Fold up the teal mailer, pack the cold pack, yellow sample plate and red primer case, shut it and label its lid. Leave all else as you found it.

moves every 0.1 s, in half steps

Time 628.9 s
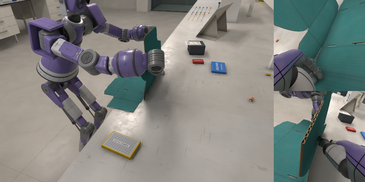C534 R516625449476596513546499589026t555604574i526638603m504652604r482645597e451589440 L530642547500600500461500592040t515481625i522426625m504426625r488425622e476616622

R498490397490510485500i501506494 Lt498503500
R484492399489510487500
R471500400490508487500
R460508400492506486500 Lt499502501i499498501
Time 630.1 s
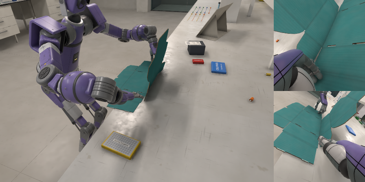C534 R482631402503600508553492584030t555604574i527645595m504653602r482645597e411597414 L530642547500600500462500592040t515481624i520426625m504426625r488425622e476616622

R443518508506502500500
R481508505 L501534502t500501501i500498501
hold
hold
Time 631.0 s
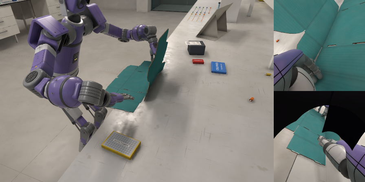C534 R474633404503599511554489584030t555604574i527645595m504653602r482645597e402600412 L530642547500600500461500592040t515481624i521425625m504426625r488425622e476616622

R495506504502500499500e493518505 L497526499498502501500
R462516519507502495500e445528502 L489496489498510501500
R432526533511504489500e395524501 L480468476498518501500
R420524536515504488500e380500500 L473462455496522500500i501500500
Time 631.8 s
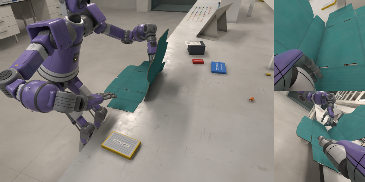C534 R453641415516596523555472579030t555604574i527645595m504653602r482645597e370598413 L523636533500600499483501599040t515480624i521426625m504426625r488425622e482617612

R452536532510502494500e446512521 L476496445500518500500
R450554537512502491500 L474496433499522498500
R448570542512502491500 L472500419499526496500
R449578544512502493500 L477510414500528494500
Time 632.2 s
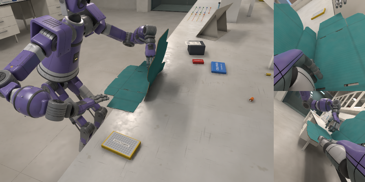C534 R443651423522593530555463575030t555604574i527645595m504653602r482645597e358605420 L517635519501600499499501600040t515481624i521426625m504426625r488425622e487619601

R449578546512502493500 L481514415500528489500
R451580550512502493500e459548548 L486520420499526486500
R459570555512502493500e466540546 L487520434497522488500
R481552572510502494500e471534541 L492518462
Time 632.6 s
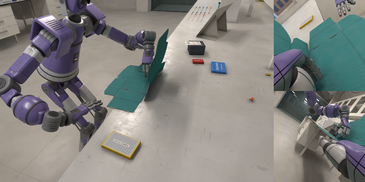C534 R433667434528588537553453570030t555604574i527645595m504653602r482645597e349615430 L514639502509600498519501598040t515481624i521426625m504426625r488425622e490620587

R504530587507502495500 L499516487
R522514594 L500516500
R531502595500502500500 L500514500
R533500594500504500500e497512514 L500516500
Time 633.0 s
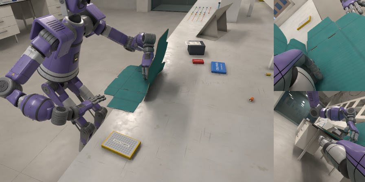C534 R437671453530587539554451569030t555604574i527645595m504653602r482645597e346620436 L514642500509600497520501598040t515481624i521426625m504426625r488425622e489622586

R532500597e502512510 L500516500
R534500596e507516508 L501520502i500499500
R531498584502502499500e511518506 L501524502
R519498548 L501526502
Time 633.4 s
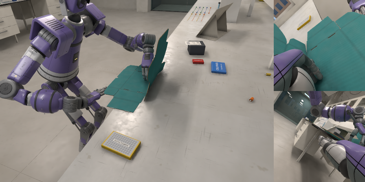C534 R444671473531587539555450567030t555604574i527645595m504653602r482645597e348623438 L514642500510599496520502598040t515481624i521427625m504426625r488425622e489622587

hold
hold
Lt501499501i501498501
R502502499
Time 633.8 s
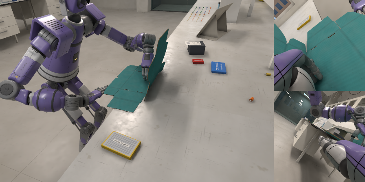C534 R444671475531587539555450567030t555604574i527645595m504653602r482645597e348624438 L514642500510599497519501598040t515481624i521427625m504426625r488425622e489622586

hold
R501502497 Lt501499501
R501502497
hold
Li501497500
hold
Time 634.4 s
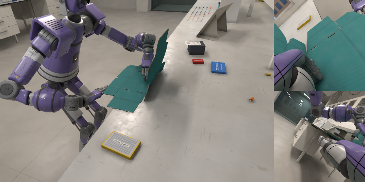C534 R444671475531587539555450567030t555604574i527645595m504653602r482645597e348624439 L514642500510599497519501598040t515481625i521426625m504426625r488425622e489622586

R505492507 Lt501499500
R515468526503496507500
R524444538503490512500
R532428526495484509500 Lt502500500
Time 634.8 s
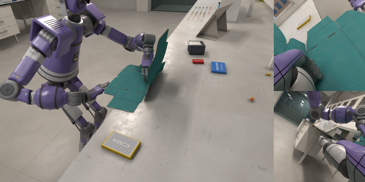C534 R446665480526587541555452568030t555604574i527645595m504653602r482645598e352622434 L514642500510599497519501598040t515481624i521426625m504426625r488425622e489622586

R537420507487482505500
R546422492482482503500r500501499 Li500498501
R556430484480484504500
R565438479479488506500 Li500497501
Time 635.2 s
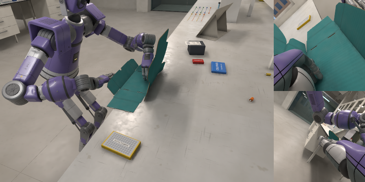C534 R455650479518593533547463580030t555604574i527645595m504653602r483644599e367618423 L514642500510599497520501598040t515481624i521426625m504426625r488425622e489622586

R571444474475492508500r499502498 Lt502499501
R574460471474498504500r498502497
R574478469473504498500
R568504471475506491500
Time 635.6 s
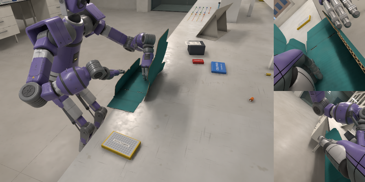C534 R469641473515598514545480587030t555604574i527645595m504653602r487644599e387619420 L514642500510599497520501598040t515481625i521426625m504426625r488425622e489622586

R559522475480506487500r495503497
R535532484r494501499 Li501497501
R514538492r494500500
R506540498498502501500r493499501
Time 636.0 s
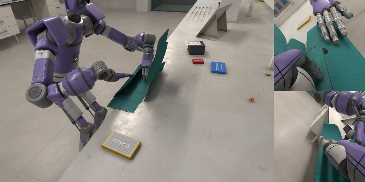C534 R477646469522597506545485588030t555604574i527645595m504654601r486650591e391621422 L514642500510599497520501598040t515481625i521426626m504426625r488425622e489622586

R504542499m500499501r493497503
R504548499m500499502r493494508 Lt503499500
R504548499m499498502r493492511 Li501496501
R502540499r494489515
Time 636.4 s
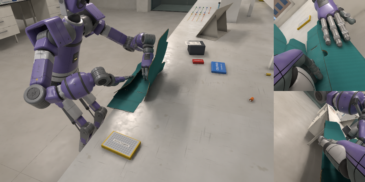C534 R477651469526596508544481588034t555604574i527645595m505660593r481656581e388623423 L514642500510599497519501598040t515481625i521427626m504426625r488425622e489622586

Rm499495507r496484521
R504524499m499493510r497482523 Li501495500
Rm500492511r497481525
Rm499492511
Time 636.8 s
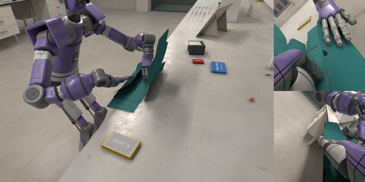C534 R477652470528596510543479588033t555604574i527645595m505659594r480655583e387624423 L514642500510599496519502598040t514480624i521426625m504426625r488425622e489622587

Rm499491511r498480525
Rm499489513r498477527
Rm499487515r499475527 Lt504500500
Rm499488513r499474527
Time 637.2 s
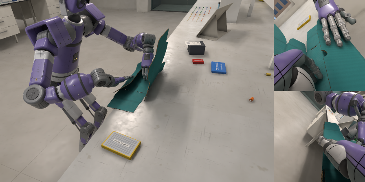C534 R477651470528595510543478588032t555604574i527645595m505657597r480653586e387624423 L514642500510599497519501598040t514480624i521425625m504426625r488425622e489622587

Rm499488514r499473527
Rm499488513r500474526
Rm499488513r500473526 Lt504500501
Rm499487513r500472527
Rr501470527
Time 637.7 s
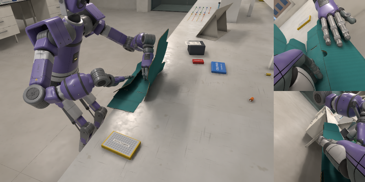C534 R477651471529595511543477588031t555604574i527645595m505655600r481651589e387624423 L514642500510599496519501598040t514480624i521425625m504426625r488425622e489622587

Rr501469527 Li500497501
Rr501469527
Rr501468527 Lt505501501i500498501
Rr502468527
